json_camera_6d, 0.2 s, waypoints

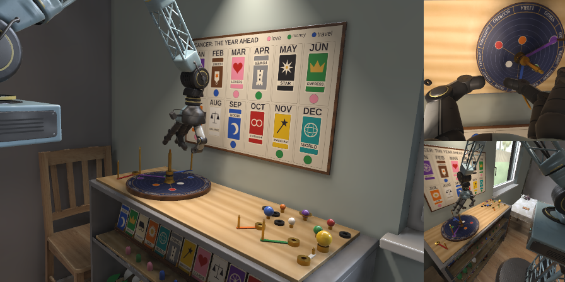R -88 37 1214, -9 98 17, -66 -19 73, 35, tips 0 -30 158, 30 125 157, 0 28 160, -30 125 156. Camera 1301, 5 -99 -16
{"arm": {"position": [-0.088, 0.037, 1.214], "rotation": [-0.749, 0.046, -0.661, -0.657, -0.185, 0.731], "gripper": 0.035, "thumb": [0.000, -0.030, 0.158], "index": [0.030, 0.125, 0.157], "middle": [0.000, 0.028, 0.160], "ring": [-0.030, 0.125, 0.156]}}

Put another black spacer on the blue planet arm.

{"arm": {"position": [-0.075, 0.044, 1.207], "rotation": [-0.855, -0.001, -0.519, -0.508, -0.203, 0.837], "gripper": 0.035, "thumb": [0.000, -0.031, 0.158], "index": [0.030, 0.125, 0.156], "middle": [0.000, 0.029, 0.160], "ring": [-0.030, 0.126, 0.156]}}
